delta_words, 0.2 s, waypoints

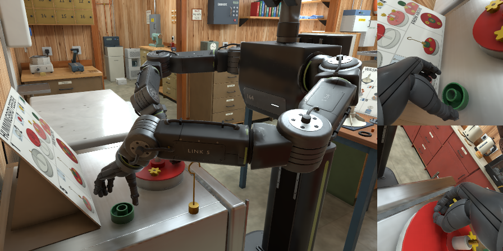R -43 392 761, 0 100 -1, 84 -1 -54, 3, tips 14 36 100, 18 48 103, 4 55 104, -11 54 102, -23 55 92. L -158 382 546, 0 100 0, 86 0 -52, 74, tips 12 4 104, 17 -83 106, 3 -83 106, -11 -83 102, -23 -83 88. Base. Camera 443, 0 35 94, 100 -1 0

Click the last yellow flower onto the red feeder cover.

R up 7 tipaway 0 close 3t501510496i499494498m500495499r500499500l500499500 L right 0 tipaway 0t500500500i500500500m500500500r500500500l500500500 B500500500
